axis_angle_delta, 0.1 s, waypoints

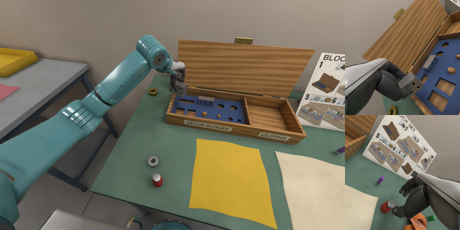R 430 -604 100, 8 -4 -100, 90 -43 9, 42, tips 15 19 125, 21 75 126, 4 75 125. L 627 96 151, 11 -5 -99, -94 32 -12, 20, tips 15 -29 124, 21 -64 125, 5 -65 125. Base. Head 12 48. Camera 148 17 495, 66 14 -74, 21 -98 0

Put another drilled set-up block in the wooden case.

right position: -0.1 0.0 0.0; rotation: 0.68 -0.68 0.26 0.1; gripper: 4.2; thumb: 0.0 0.0 0.0; index: 0.0 0.0 0.0; middle: 0.0 0.0 0.0
left position: 1.8 -1.8 0.3; rotation: 0.07 -0.05 1.00 8.0; gripper: 0.5; thumb: 0.3 -2.7 -1.0; index: -0.1 1.7 -0.6; middle: 0.0 0.8 -0.3
base: 0.0 0.0 0.0
